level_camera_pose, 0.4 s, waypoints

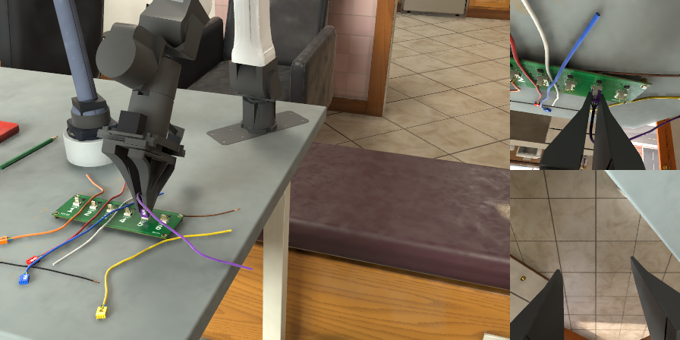R -308 316 380, 2 100 -5, 79 2 61, 75. L -152 413 660, -19 82 -54, 94 0 -33, 10. Camera 440, 0 48 88, 100 0 0
R423579345502600495579502561075 L462603415481582446594500467010

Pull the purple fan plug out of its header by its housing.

L462603415481582446594500467005
